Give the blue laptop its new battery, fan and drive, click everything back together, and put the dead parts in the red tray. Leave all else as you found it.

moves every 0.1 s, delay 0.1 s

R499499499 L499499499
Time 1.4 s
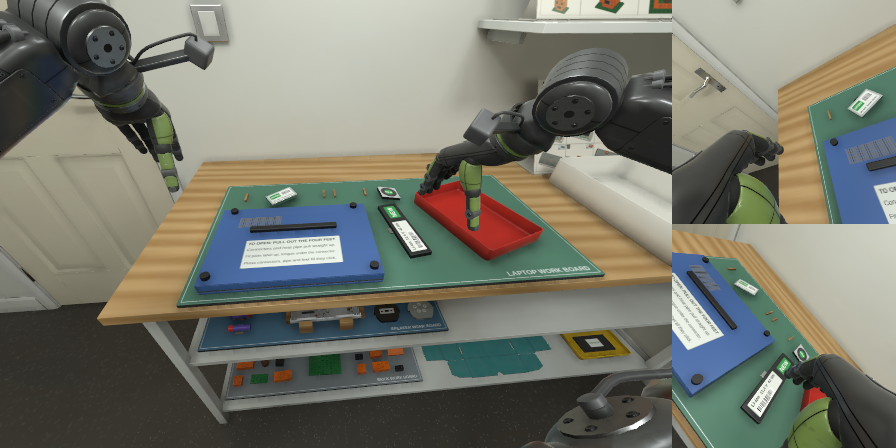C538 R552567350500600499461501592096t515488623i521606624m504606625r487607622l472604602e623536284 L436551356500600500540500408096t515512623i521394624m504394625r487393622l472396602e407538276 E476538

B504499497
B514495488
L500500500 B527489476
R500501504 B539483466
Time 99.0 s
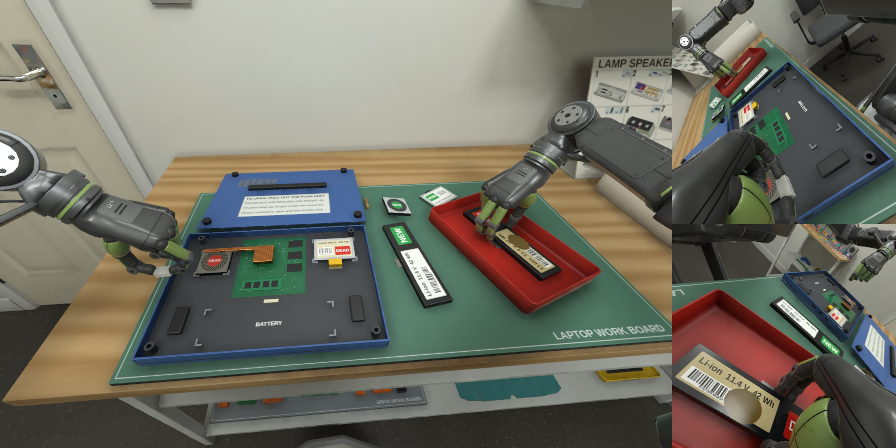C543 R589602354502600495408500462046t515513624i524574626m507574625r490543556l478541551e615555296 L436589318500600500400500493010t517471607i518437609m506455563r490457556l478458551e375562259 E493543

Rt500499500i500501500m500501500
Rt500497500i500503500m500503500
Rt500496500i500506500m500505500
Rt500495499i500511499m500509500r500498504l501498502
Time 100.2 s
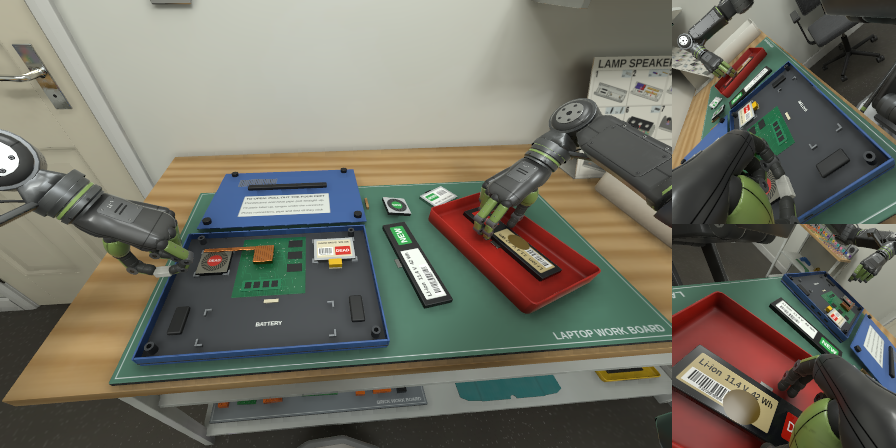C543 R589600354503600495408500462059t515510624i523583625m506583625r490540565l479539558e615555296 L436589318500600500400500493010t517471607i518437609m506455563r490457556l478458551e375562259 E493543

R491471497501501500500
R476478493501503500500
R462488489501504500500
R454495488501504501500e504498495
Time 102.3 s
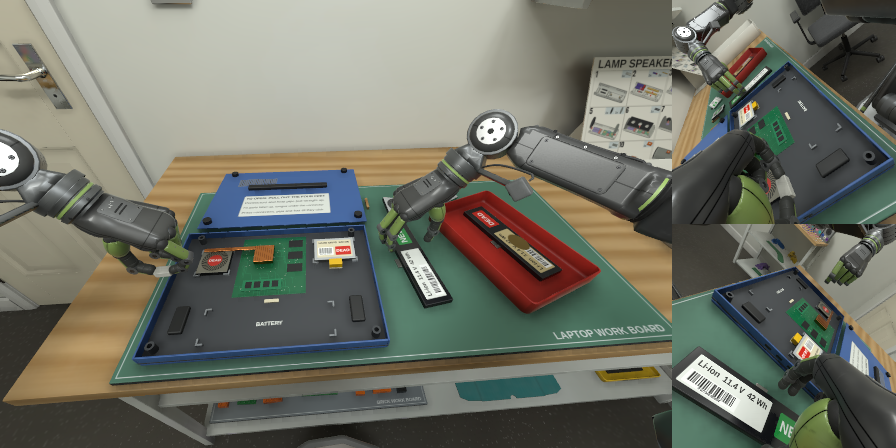C543 R540598343500600501403500478063t515508624i523586625m506586625r490540566l478539559e614555297 L436589318500600500400500493010t517471607i518437609m506455563r490457556l478458551e375562259 E493543

R500507499
R500502499
hold
hold
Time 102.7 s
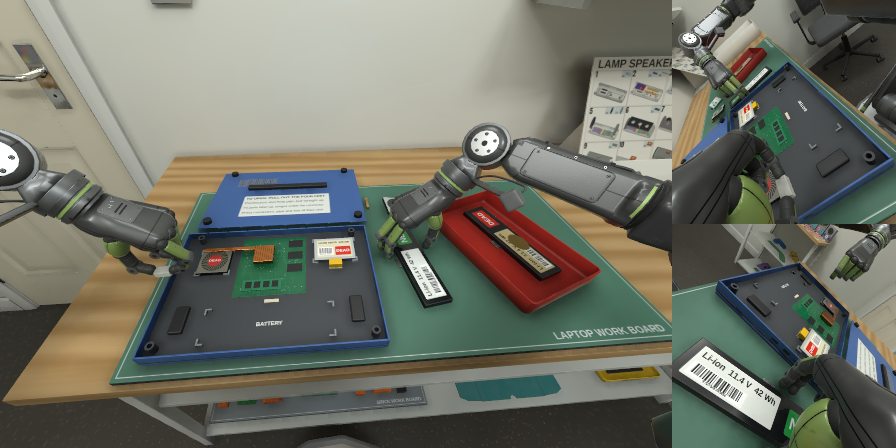C543 R540603342500600500403500477066t515506624i523587625m506588625r490540566l478539559e614556297 L436589318500600500400500493010t517471607i518437609m506455563r490457556l478458551e375562259 E493543

Rt500507500i500494500m500495500
hold
Rt500507500
Rt500506500i500495500m500495500
Ri500495500
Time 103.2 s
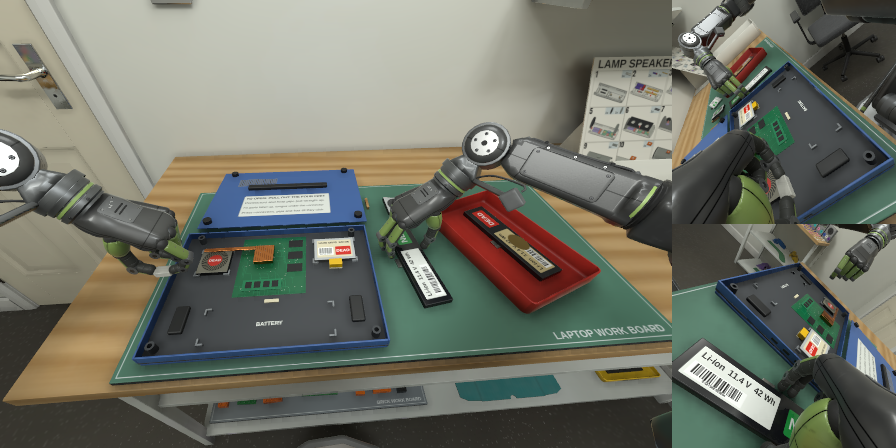C543 R540603343500600500403500477057t515511624i523583625m506583625r490540566l478539559e614556297 L436589318500600500400500493010t517471607i518437609m506455563r490457556l478458551e375562260 E493543

Rt500505500i500495500m500495500
Ri500495500m500496500
Rt500500501i500495500m500496500
R501500499t500499500i500495500m500501500
Rt500501500i501500500m500500501
Rt501514498i500495499m500494499r500500499l501500499
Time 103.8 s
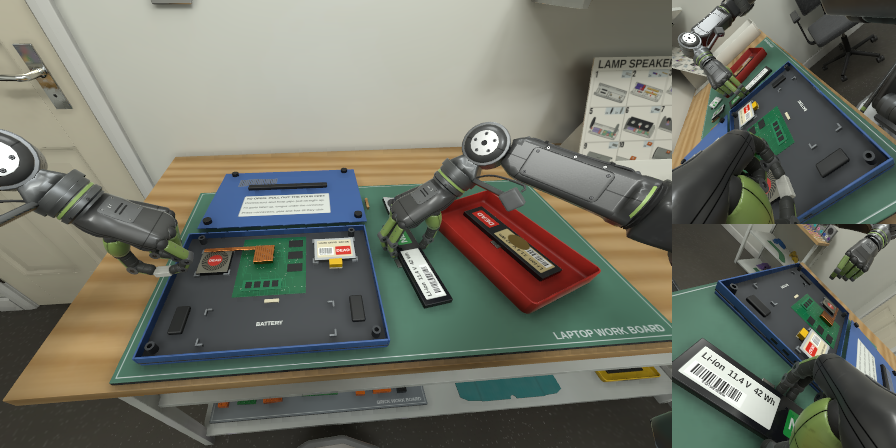C543 R540603343500600500403500477050t515513624i524578625m506579625r490540566l478539559e614556297 L436589318500600500400500493010t517471607i518437609m506455563r490457556l478458551e375562260 E493543

Rt502527495i499489498m500488497r500500497l501500497
Rt503535491i498483497m499482495
Rm499484495r500500497l501500497
Rt503535491i498482497m499482495r500500497l501500498
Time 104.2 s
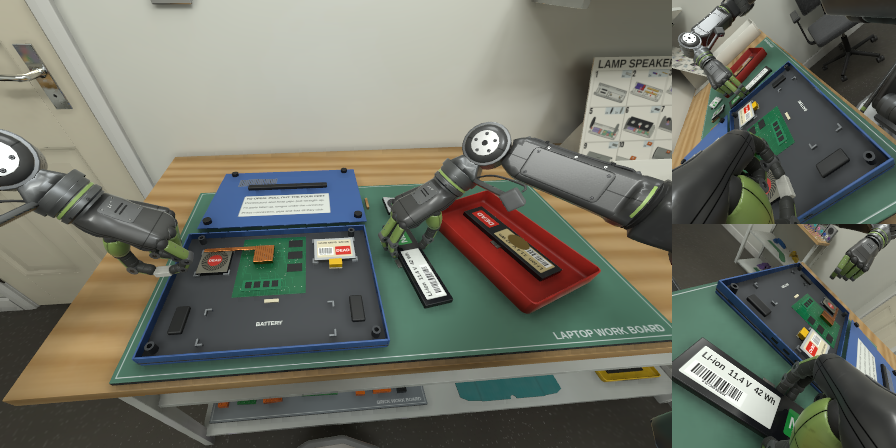C543 R540603343500600500403500477046t515516624i524577625m506577625r490540563l479539557e614556297 L436589318500600500400500493010t517471607i518437609m506455563r490457556l478458551e375562260 E493543

Rt503535490l500501498 L500499499
Rr500500497l500500498
hold
Rr500501497l500501498
hold
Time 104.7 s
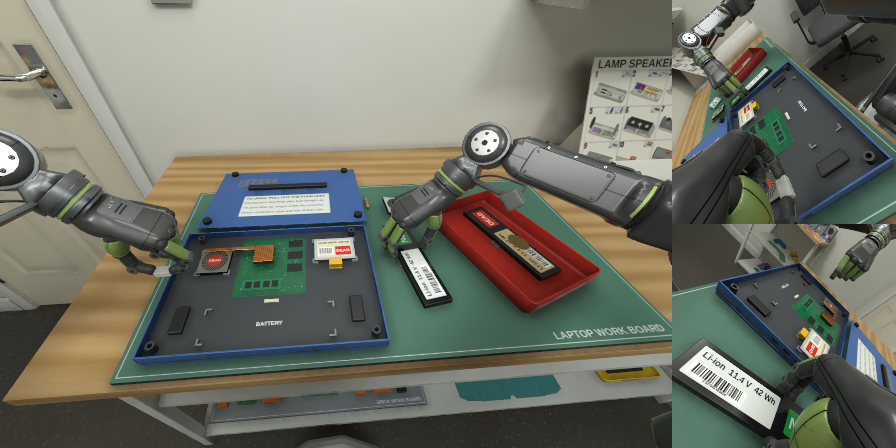C543 R540603343500600500403500477046t515516624i523577625m506577625r490540559l479539553e614556297 L436589318500600500400500493010t517471607i518437609m506455563r490457556l478458551e375562260 E493543

hold
Rr500501498l500501499 Lt501491496
hold
R500499499
R500494500498500499500r499501499
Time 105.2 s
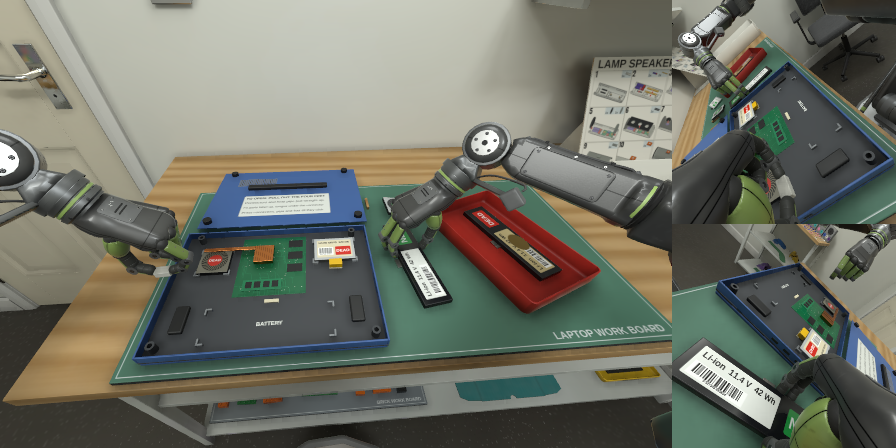C543 R540603343500600500403500477046t515516624i523577625m506577625r490542556l478541551e614556297 L436589318500600500400500493010t517471607i518437609m506455563r490457556l478458551e375562259 E493543

R500487500495500498500
R498477499495502499500e494489505
R496466497498504500500e498483501
R488467490500511500500e503485496
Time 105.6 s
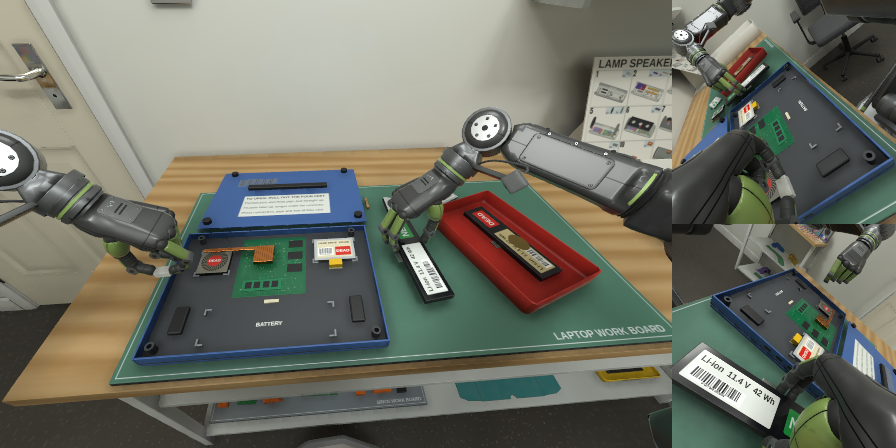C543 R539596342502600494402500479046t515516624i523577626m506577625r490542556l478541551e612554299 L436589318500600500400500493010t517471607i518437609m506455563r490457556l478458551e375562259 E493543

R475481480500522500500
R467492476500530500500
R464498474499533500500
R465499474500533500500
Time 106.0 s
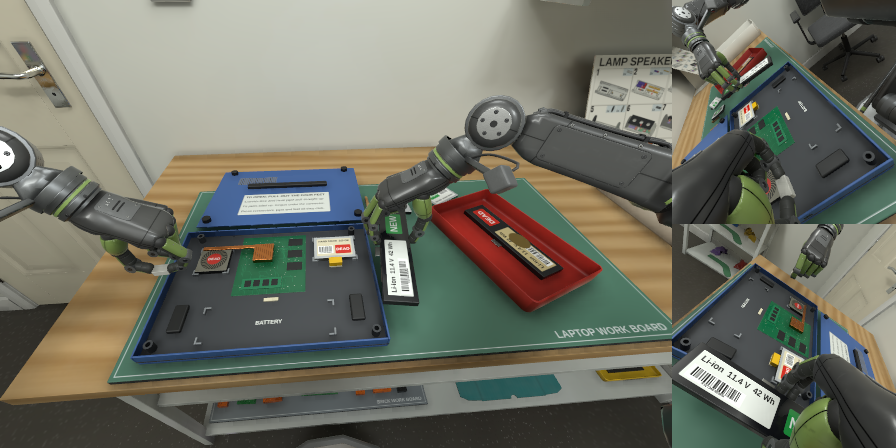C543 R528588335500600494401501514046t515516624i523577626m506577625r490542556l478541551e615548296 L436587318500600500400500493010t517471607i518437609m506455563r490457556l478458551e375562260 E493543

R466499475500531501500
R468499476499529501500
R469499477499529501500
R469499477500529500500e466489526
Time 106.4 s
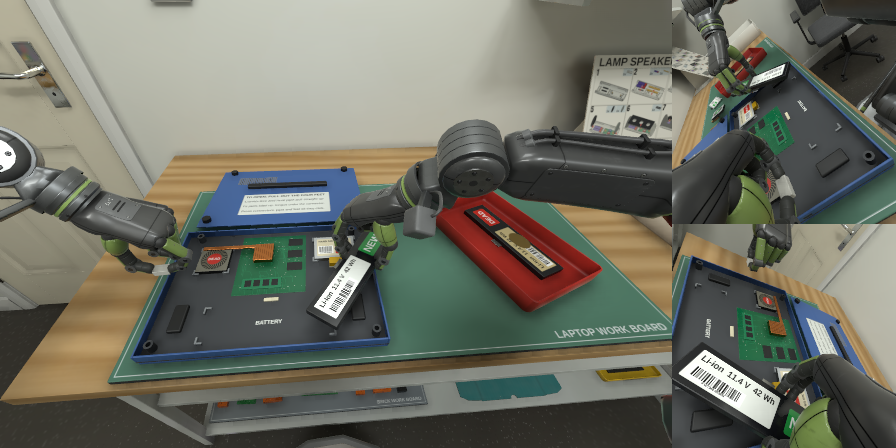C543 R515588325498600495414501551046t515516624i523577626m506577625r490542556l478541551e611542298 L436588318500600500400500493010t517471607i518437609m506455563r490457556l478458551e375562260 E493543

R467499476500531500500
R464499476500533501500
R464498475500534501500
R464498474500533501500
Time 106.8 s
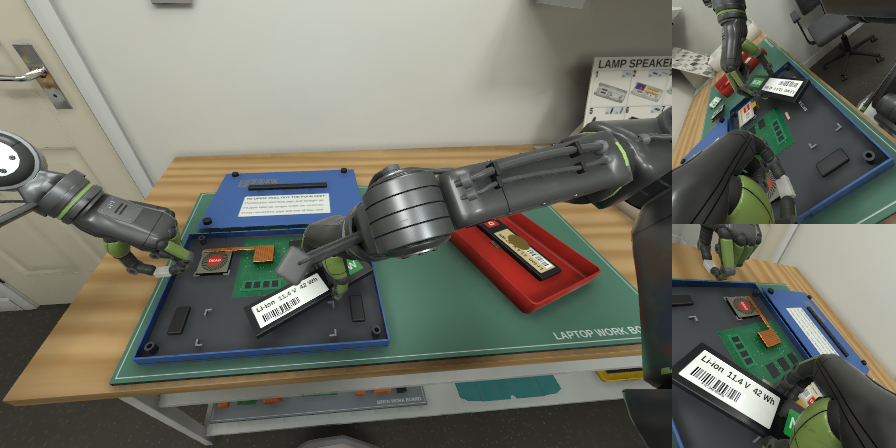C543 R498589314496600497451501587046t515516624i523577626m506577625r490542556l478541551e591536311 L436589318500600500400500493010t517471607i518437609m506455563r490457556l478458551e375562259 E493543

R468505476500529501500e421479509
R475512481500524501500e434489502
R486515488500516500500e457500501
R495515495
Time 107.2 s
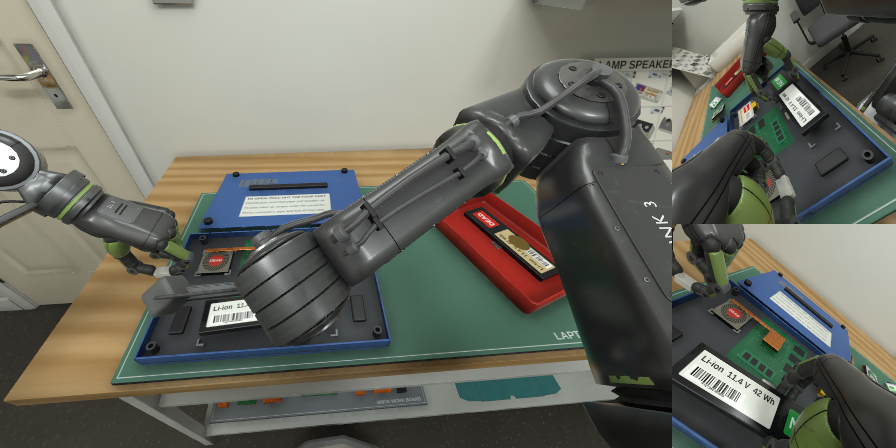C543 R485593305495600500489500599046t515516624i523577626m506577625r490542556l478541551e559528317 L436589318500600500400500493010t517471607i518437609m506455563r490457556l478458551e376562260 E493543

R500509499500501501500t502535490i499482496r500501500
hold
hold
hold
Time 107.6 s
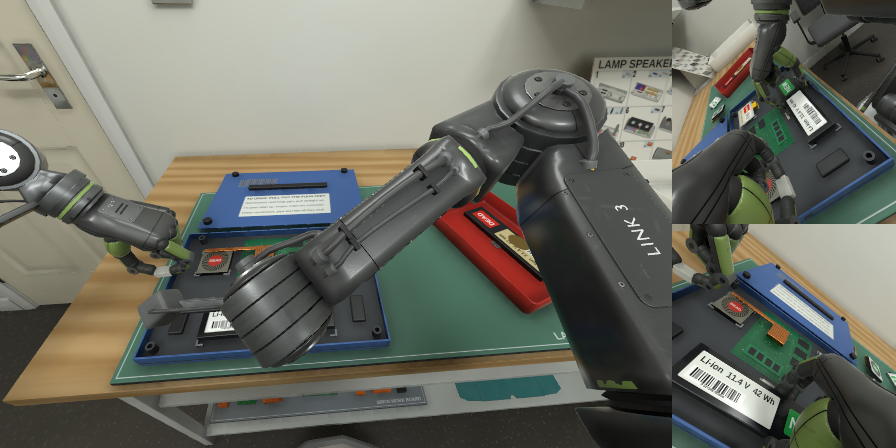C543 R484597304495600500492500600046t515516624i524577626m506577625r490543556l478541551e553530317 L436589318500600500400500493010t517471607i518437609m506455563r490457556l478458551e376562260 E493543

R501498498503500500500
R502497498506501500500
R502497497507501501500
R501498497506500501500
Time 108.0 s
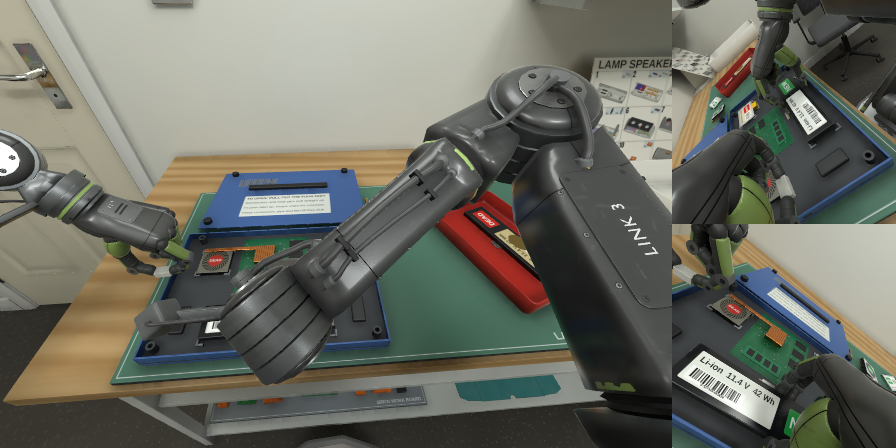C543 R484596304495600505493494600046t515516624i524577626m506577625r490543556l478541551e551529317 L436589318500600500400500493010t517471607i518437609m506455563r490457556l478458551e376562260 E493543

R501501499
R501503499501500500500
R500502499
R498499499
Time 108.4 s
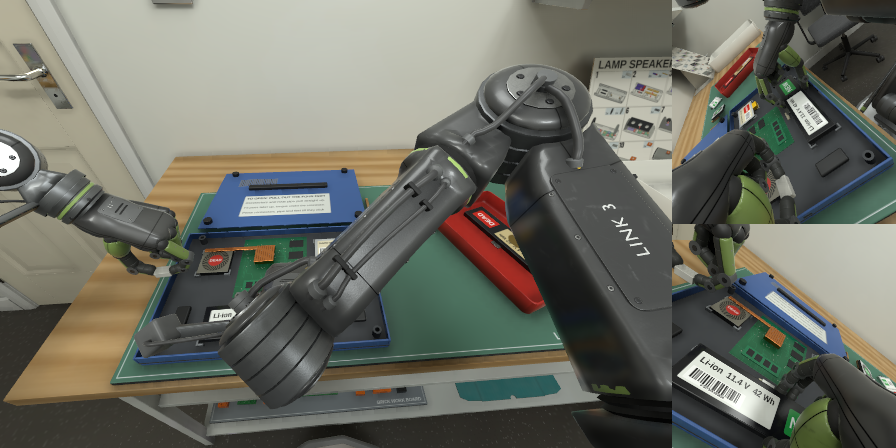C543 R484598304495599509493490599046t514516624i524577626m506577625r490543556l478541551e549529317 L436589318500600500400500493010t517471607i518437609m506455563r490457556l478458551e376562260 E493543

R499500499500500502500
R500501499500500503500
R501500498
R501500496499500501500
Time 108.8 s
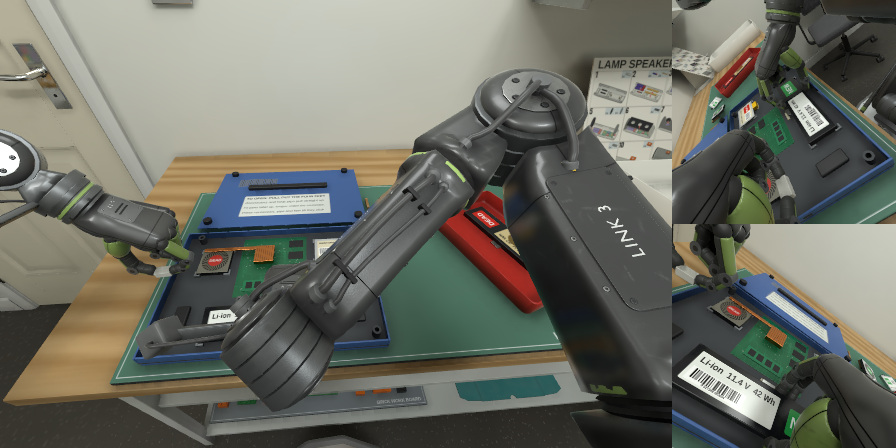C543 R484598304493599510493490599046t514516624i524577626m506577625r490543556l478541551e548530317 L436589318500600500400500493010t517471607i518437609m506455563r490457556l478458551e375562260 E493543

R501500497496500500500
R501501500492500500500
R501501501493499500500
R501501501496499500500
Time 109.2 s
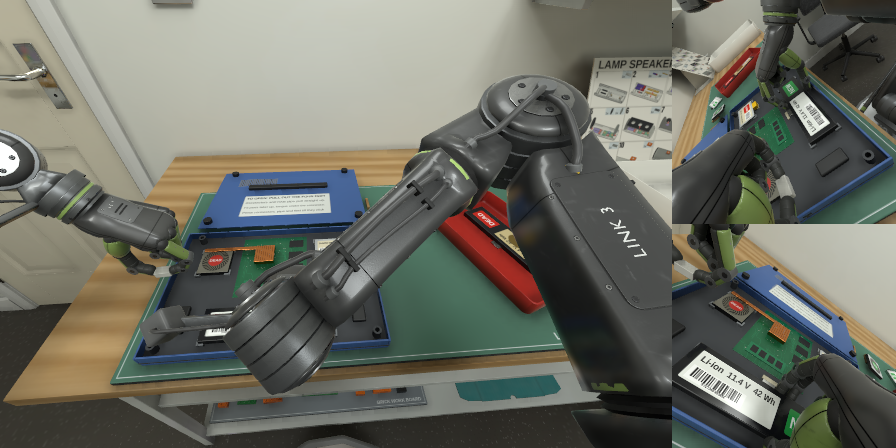C543 R484599303493600502494498600046t514516624i524577626m506577625r490543556l478541551e551532317 L436589318500600500400500493010t517471607i518437609m506455563r490457556l478458551e376562259 E493543

hold
R501500500
hold
hold
R501498499
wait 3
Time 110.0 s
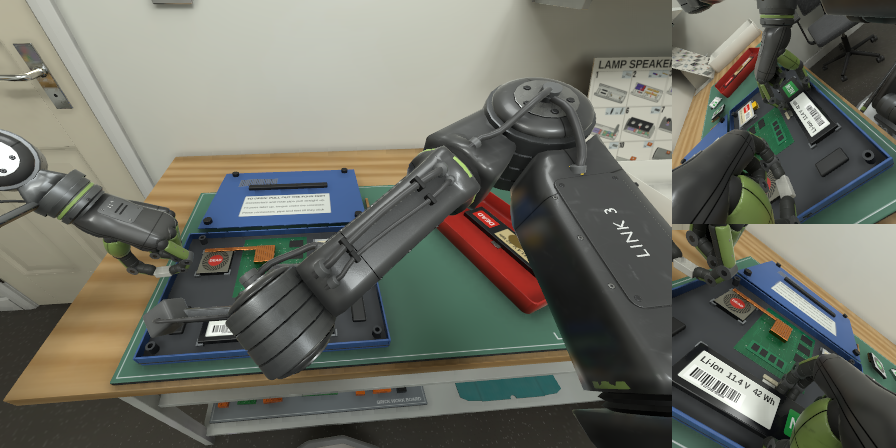C543 R484599304493600500493500600046t515516624i524577626m506577625r490543556l478541551e552532318 L436589318500600500400500493010t517471607i518437609m506455563r490457556l478458551e376562260 E493543

R501499500t502522496i499489498m500490498
Rt500504500i500498500m500498500
Rt500498500i500502500m500502500
Rt500497500i500504500m500504500
Rt500493500i500507500m500507500r500499501l500499501
Rt500495500i500505500m500507500r500500503l500499504
Rm500504500r500499504l500499503
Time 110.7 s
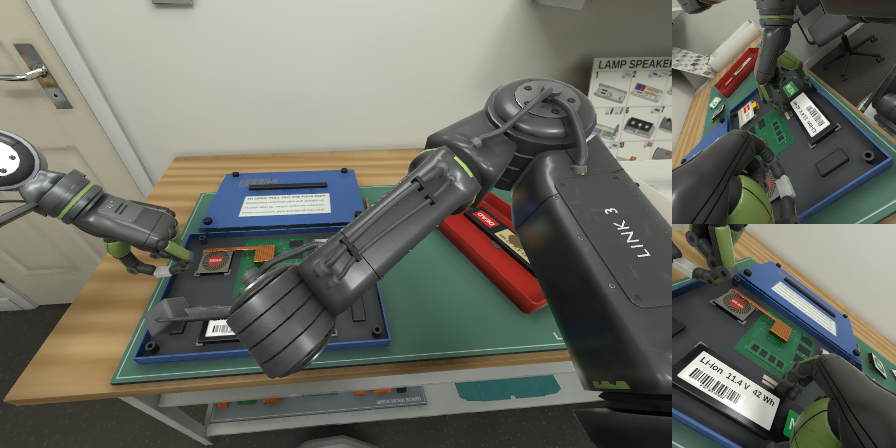C543 R484599304493600500493500600053t515512625i524579626m506581625r490543556l478541552e553532318 L436589318500600500400500493010t517471607i518437609m506455563r490457556l478458551e376562260 E493543

Ri500505500r500499503l501498503
Rm500498500r500497504l501498503
Rt501495499i500506499r500498504l501499503
Ri500507499r500498503
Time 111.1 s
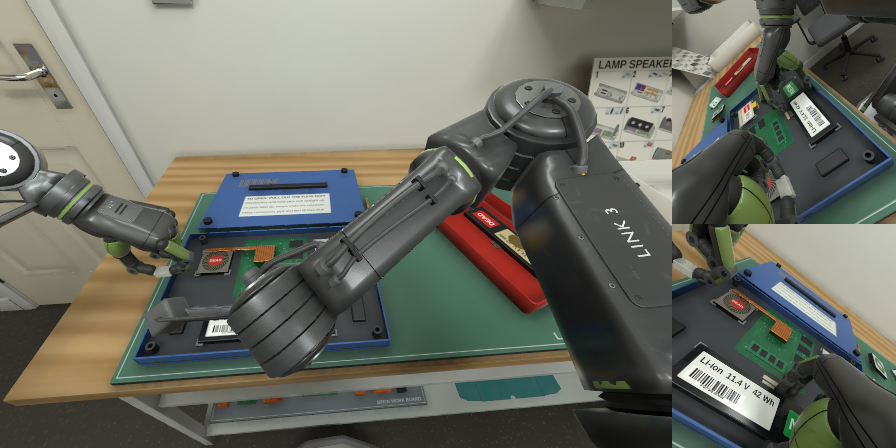C543 R484599304493600500493500600055t515512625i524580626m506585625r490541561l478539556e553532318 L436589318500600500400500493010t517471607i518437609m506455563r490457556l478458551e376562260 E493543

Ri500507500r500500502l501500502
R501497498t500494500i500503500r500500502l500500502
R501491498i500498500
R502484499500497500500i500497500r500501501
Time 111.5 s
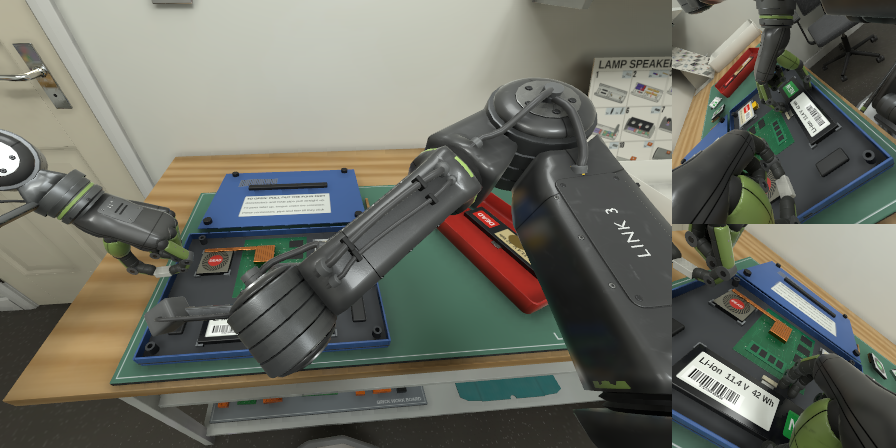C543 R484599304493600500493500600058t515512624i524586625m506583625r490540565l479538559e553532318 L436589318500600500400500493010t517471607i518437609m506455563r490457556l478458551e376562259 E493543

R506481503500490499500
R511484507499482499500t500501500 L504499499
R514491511499474499500t500503500 L511499499
R516498513499470499500t500504500i500499500 L520499498
